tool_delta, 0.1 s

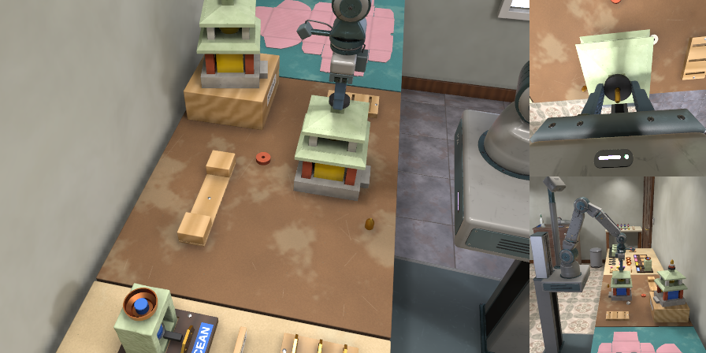R 163 635 853, 0 100 0, 22 0 98, 44. Base. Camera 873, 0 72 69, 100 0 0

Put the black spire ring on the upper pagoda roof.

R500500500501499500516 B500500500
